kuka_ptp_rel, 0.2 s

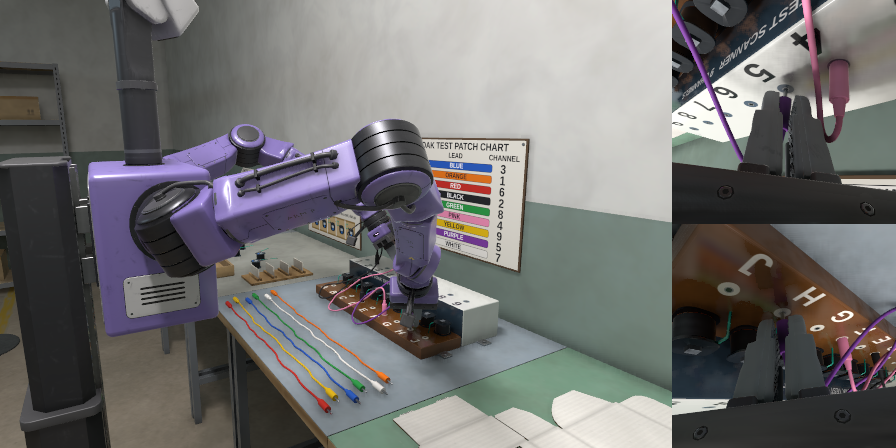R joints 118 38 38 105 -58 -21 -9, 553 -115 57, 32 48 -81, -84 55 0, 10. L joints 115 19 42 76 -26 -33 -21, 662 59 116, 35 -47 -81, 80 60 0, 10. Torso joints 713. Base. Camera -32 -890 462, 45 87 -20, 89 -46 -1

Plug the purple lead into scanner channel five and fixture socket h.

R: PTP_REL {A1 -2.07, A2 -0.72, A3 0.01, A4 -1.33, A5 -0.47, A6 1.27, A7 -0.85}
R: GRIP(0.0)
L: PTP_REL {A1 -1.84, A2 -0.41, A3 0.08, A4 -1.14, A5 -0.19, A6 0.76, A7 -0.95}
L: GRIP(0.0)
